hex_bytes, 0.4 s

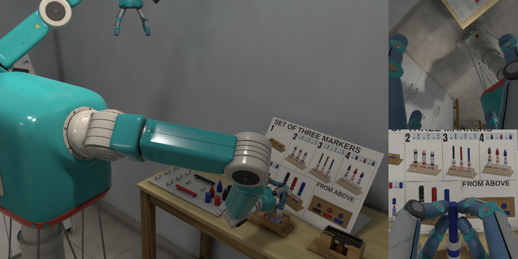R 294 608 989, 77 4 64, 43 71 -56, 17, tips 0 -15 123, 15 0 123, 0 15 122, -15 0 123. L -212 173 1303, 0 100 0, 83 0 -56, 126, tips 0 73 123, 73 0 123, 0 -73 123, -73 0 123. Base. Camera 751, 1 38 92, 100 -3 0

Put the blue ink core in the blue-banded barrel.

7688A0809800800800FBC800800800800800800800800800800800800800800800800800800000800800800800800800800800800800800800800800800
